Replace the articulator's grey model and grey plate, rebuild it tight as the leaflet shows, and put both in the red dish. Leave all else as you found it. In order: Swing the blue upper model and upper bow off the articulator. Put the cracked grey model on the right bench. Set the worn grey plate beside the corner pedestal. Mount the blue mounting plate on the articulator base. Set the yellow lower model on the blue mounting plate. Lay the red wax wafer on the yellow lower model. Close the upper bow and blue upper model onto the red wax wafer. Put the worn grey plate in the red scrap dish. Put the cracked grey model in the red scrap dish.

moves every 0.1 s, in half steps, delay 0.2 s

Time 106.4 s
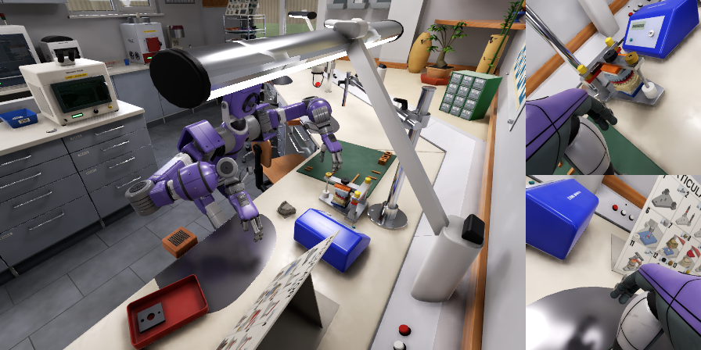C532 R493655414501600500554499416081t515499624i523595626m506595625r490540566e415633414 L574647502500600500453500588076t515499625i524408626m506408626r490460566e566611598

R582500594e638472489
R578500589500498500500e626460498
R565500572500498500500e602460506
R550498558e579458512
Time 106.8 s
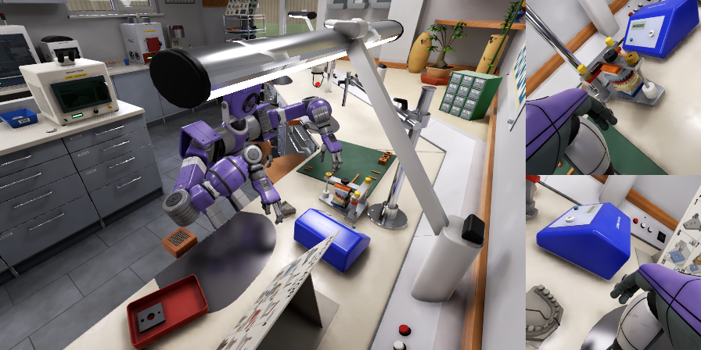C532 R511655434500600500555500416081t515499624i523595626m506595625r490540566e444630410 L574647502500600500453500588076t515499625i524408626m506408626r490460566e566611598

R535500541e552470509
R524500528e533478505
R511500512500498500500
hold
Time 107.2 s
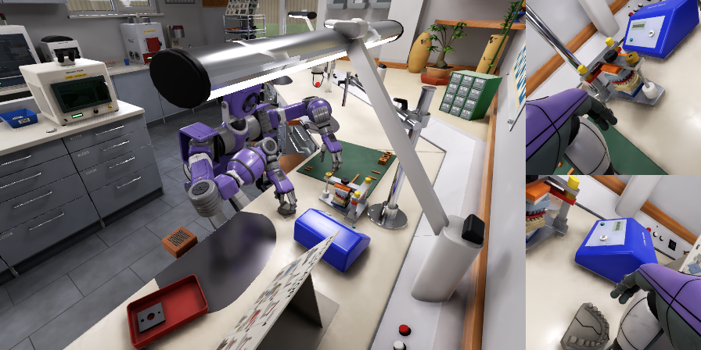C532 R521655445500600500555500417081t515499624i523595626m506595625r490540566e457623412 L574647502500600500453500588076t515499625i524408626m506408626r490460566e566612598

R500500500
hold
hold
hold
R499510502500498500500t500506500i500496500m500495500
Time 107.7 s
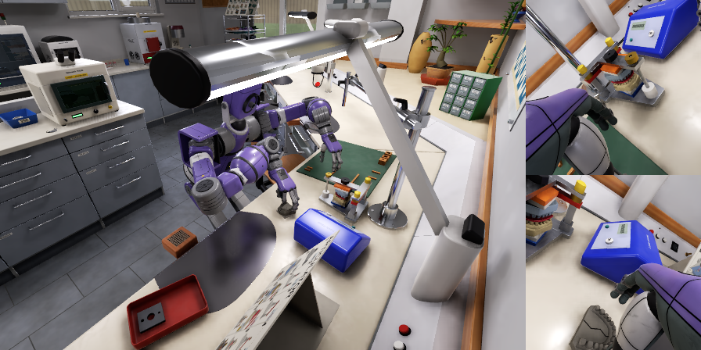C532 R522655446500600500556500417081t515499624i523595626m506595625r490540566e458622413 L574647502500600500453500588076t515499625i524408626m506408626r490460566e566612598

R499522504500496500500e491498496
R501534503t500506500i500496500m500495500e491490499
R502536501i500496500m500496500e491488496
R500532500i500496500e494494498
R500524500t500508500i500498500m500497500e493498496
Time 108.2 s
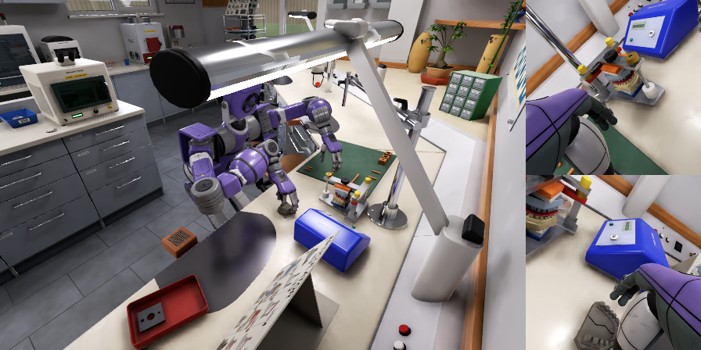C532 R522660446500600500557500418071t516505624i523591626m506590625r490540566e456621412 L574647502500600500453500588076t515499625i524408626m506408626r490460566e566611598

R500512500t500501500i500499500m500499500
hold
hold
hold
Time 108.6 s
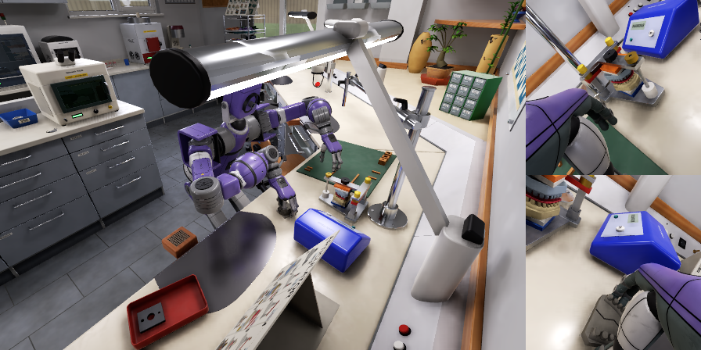C532 R522664446500600500557500418064t515509624i523588626m506587625r490540566e456621412 L574647502500600500453500588076t515499625i524408626m506408626r490460566e566611598

Rt500503500i500498500m500497500
Rt500506500i500496500m500495500
Rm500495500
Rt500505500i500501500m500495500
Rt500499500i500501500m500495500
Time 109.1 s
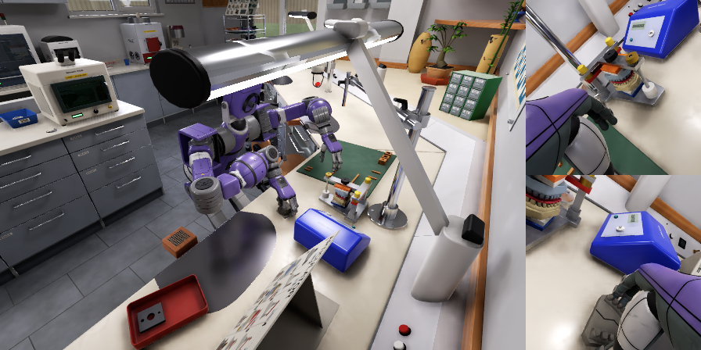C532 R522664446500600500557500418060t515510624i523586626m506583625r490540566e456621412 L574647502500600500453500588076t515499625i524408626m506408626r490460566e566611598

Rt500499500m500495500
Rt500506500i500497500m500497499
Rt501520498i500491500m500494498r500501498
Rt502530495i499486499m500490497r500500497
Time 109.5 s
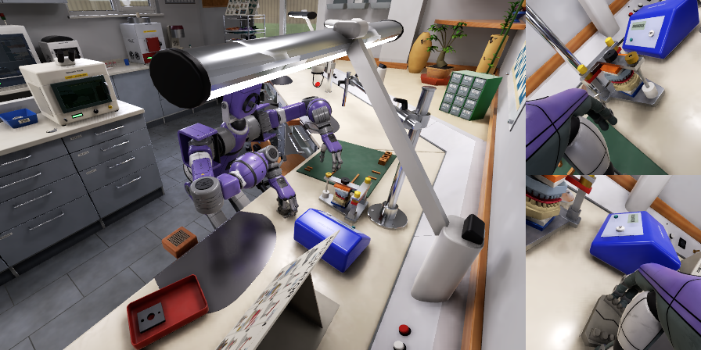C532 R522664446500600500557500418059t515509624i523587626m506579626r490540566e456621412 L574647502500600500453500588076t515499625i524408626m506408626r490460566e566611598

R500498500t502530494i499486499m500487497r500500497
R500484500t502529494i499484499m500485497r500500497
R498468499r500500497e497466501
R496452492r500500497e487448498
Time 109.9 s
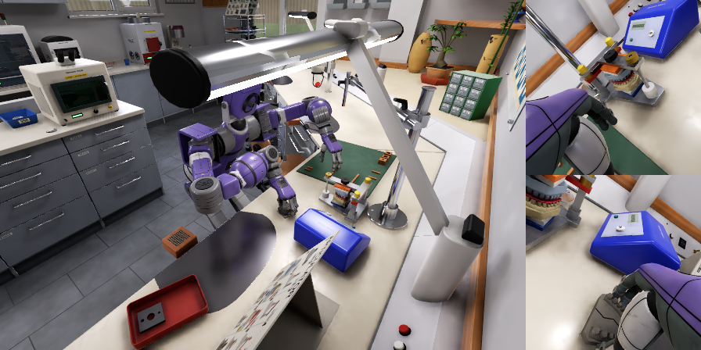C532 R522664447500600500557500418054t515514624i523586626m506580625r490540563e456621412 L574647502500600500453500588076t515499625i524408626m506408626r490460566e566611598

R490444483m499485496r500501497e475456495
R473462465e447482489
R455480445e420498487
R439494425500502500500t502530493r500501498e390506488
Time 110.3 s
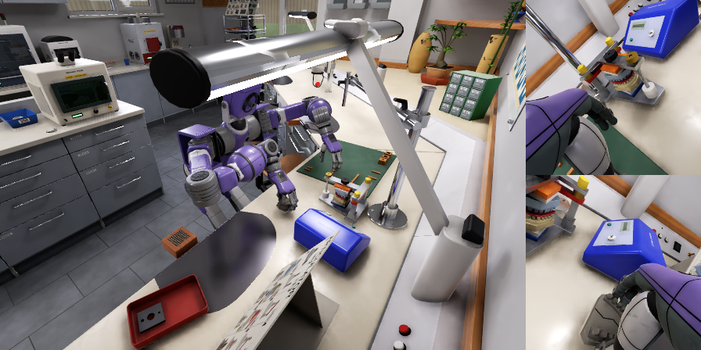C532 R521655444500600500557500418054t515513624i524585626m506579625r490541559e450613411 L574648502500600500453500588076t515499625i524408626m506408626r490460566e566612598

R431500413502504501500e371510495
R425500404
R422502404500502500500r500501499
R422500401498502499500
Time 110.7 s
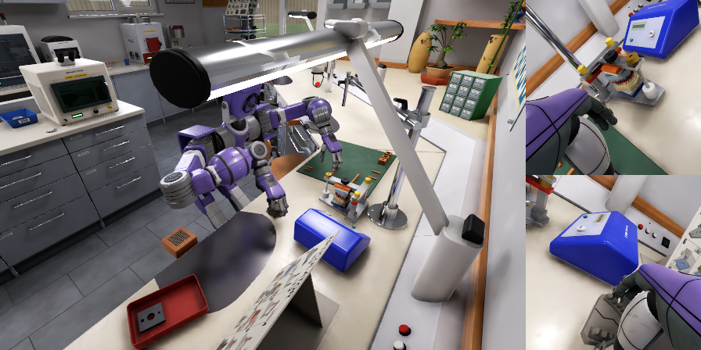C532 R507654428500600501556501417053t515514624i524585626m506579625r490542557e425615411 L574647502500600500453500588076t515499625i524408626m506408626r490460566e566611598

R423498403498504499500
R423498403
R422500404499504502500
R422500404
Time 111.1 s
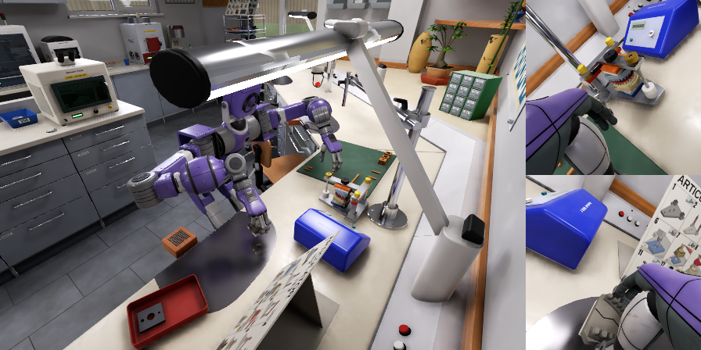C532 R491654408501600500555500416053t515514624i524585626m506579625r490543556e400618418 L574647502500600500453500588076t515499625i524408626m506408626r490460566e566611599

R422500401
R423498403500502500500
R422500404500504500500
R422500401
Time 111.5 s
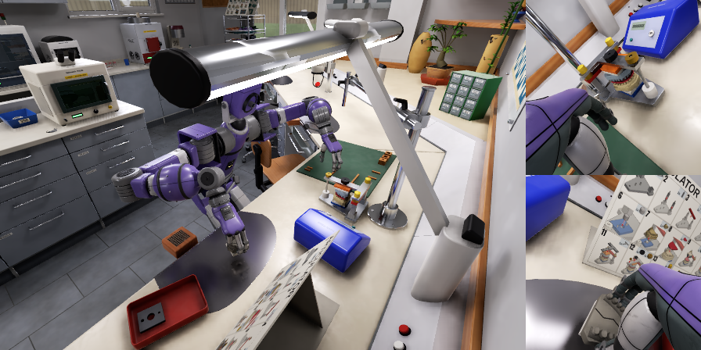C532 R474654388500600500554500416053t515514624i523585626m506579625r490543556e387618427 L574647502500600500453500588076t515499625i524408626m506408626r490460566e566611598

R423500403498504499500e482504512
R427498408e492508504
R433500416
R443500428499502502500
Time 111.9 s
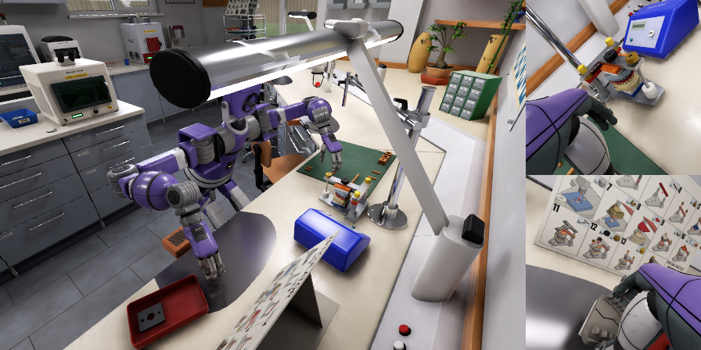C532 R458654368501600501551500414053t515514624i524585626m506579625r490543556e384619430 L574647502500600500453500588076t515499625i524408626m506408626r490460566e566611598

R454500443
R469500460
R479498474
R491498489
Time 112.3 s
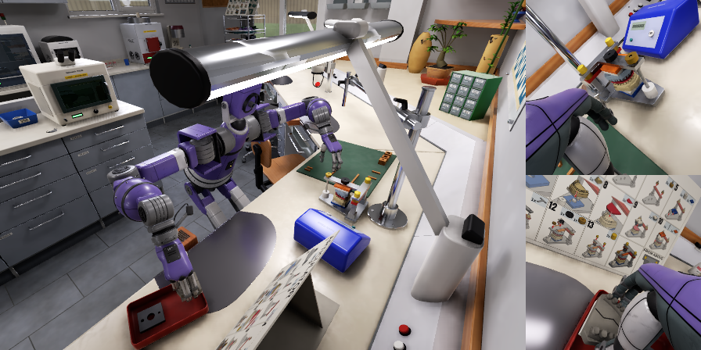C532 R446654354500600501551501414053t515514624i523585626m506579625r490543556e385619429 L574647502500600500453500588076t515499625i524408626m506408626r490460566e566611598

hold
hold
R500510500
R498524499500502500500
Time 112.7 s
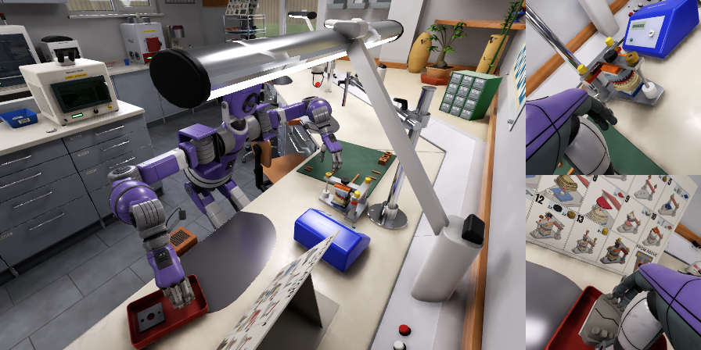C532 R444654351500600500551500414053t515514624i524585626m506579625r490543556e385619429 L574647502500600500453500588076t515499625i524408626m506408626r490460566e566611598

R498534499
R500534500t501529494
R500526500
R500518500
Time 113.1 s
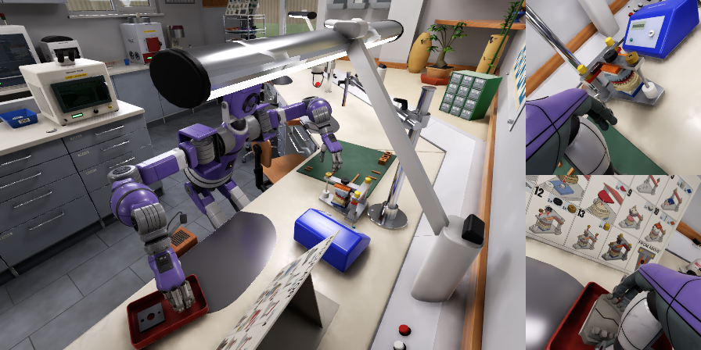C532 R444659351500600500550500413053t515514624i523585626m506579625r490543556e384619429 L574647502500600500453500588076t515499625i524408626m506408626r490460566e566611598

R500514500
R499512502
hold
hold
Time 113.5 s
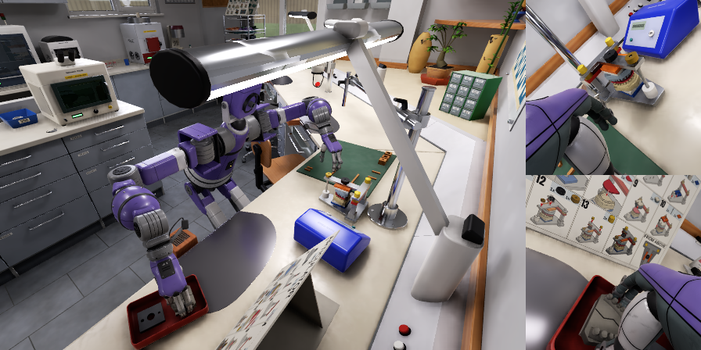C532 R444663351500600500550500413054t515513624i523585626m506579625r490543556e384619429 L574647502500600500453500588076t515499625i524408626m506408626r490460566e566611598

hold
R500502500t501515498i499492500m500493499
R500498500t500501500i500500501m500499500
R500496500t500499500i500501500m500501500
R500492500t500499500i500501500m500501500 L499500502
R500482500t500499500i500502500m500502500 L498496511
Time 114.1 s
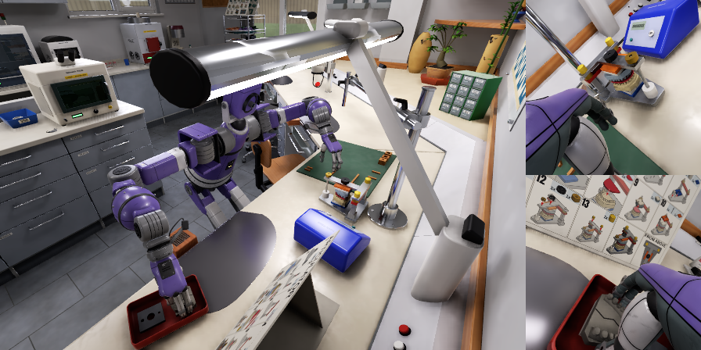C532 R444663351500600500550500413056t515512624i523586626m506580626r490543556e384619429 L574647502500600500453500588076t515499625i524408626m506408626r490460566e566611598

R500468500t500498500i500503500m500503500 L498492521
R500450500t500491500i500508500m500508500r500499504 L498490528
R501438503m500508500r500498506 L496490531
R500436517t500494500i500503500r500497507 L495490533
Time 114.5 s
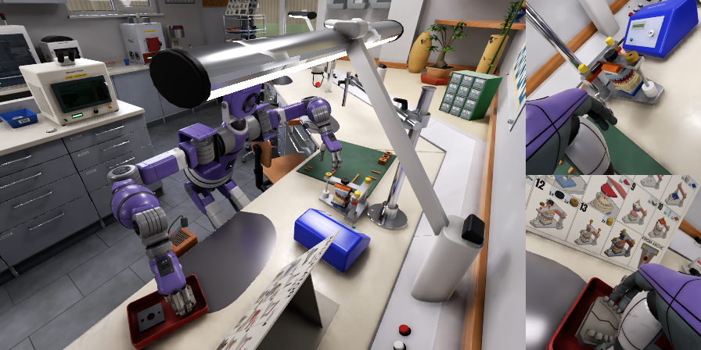C532 R444658351500600500550500413061t515510624i523589626m506583626r490543556e385619429 L574646505500600500453500588076t515499625i524408626m506408626r490460566e564612602

R502440533t500499500i500498500r500499505 L496490534
R505446547i500496500r500500504 L495490533
R505454549 L496488531
R504466541r500500502e488508507 L497490527
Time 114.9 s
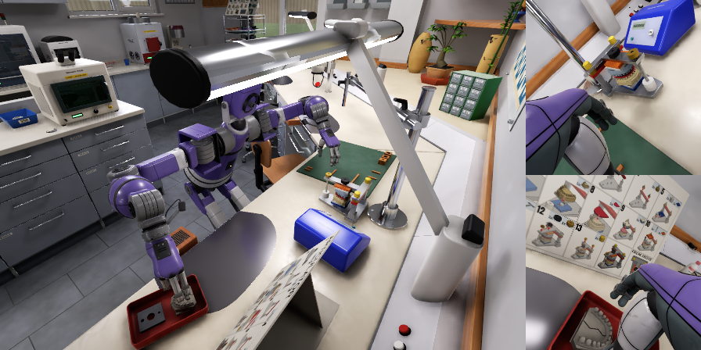C532 R445645356500600500550500413073t515503624i523593626m506590626r490540564e384618430 L573644512500600500453500588076t515499625i524408626m506408626r490460566e561613608

R503478528 L498492521
L498496511
R501498503
R500500500
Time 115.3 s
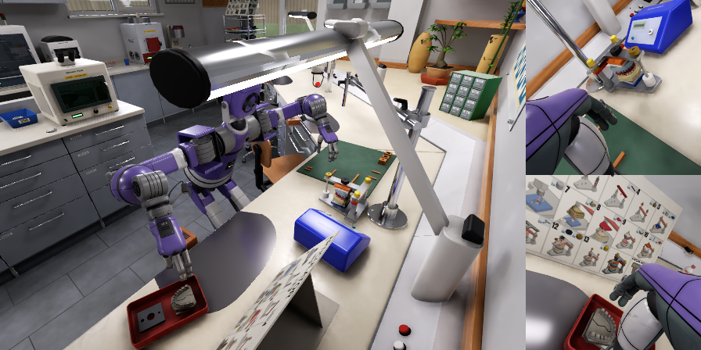C532 R445639364500600500550500413072t514503624i523591626m506590626r490540566e382619431 L573642517500600500453500588076t515499625i524408626m506408626r490460566e558614611

hold
hold
hold
hold
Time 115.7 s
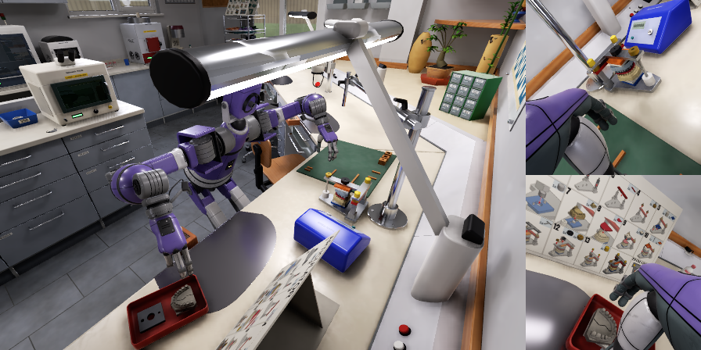C532 R445639364500600500550500413072t514503624i523591626m506590626r490540566e382619431 L572642517500600500453500588076t515499625i524408626m506408626r490460566e558614611

hold
hold
hold
hold
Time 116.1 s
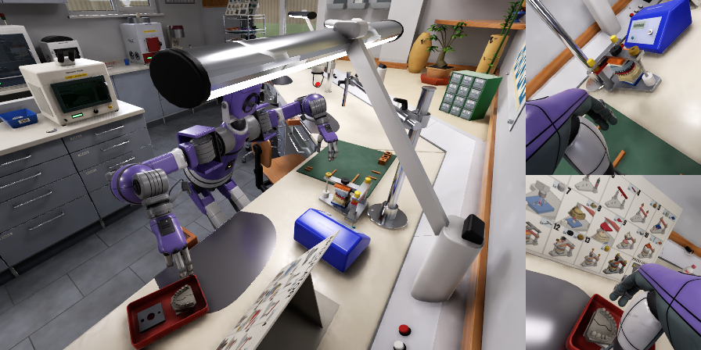C532 R445639364500600500550500413072t514503624i523591626m506590626r490540566e382619431 L572642517500600500453500588076t515499625i524408626m506408626r490460566e558614611

done
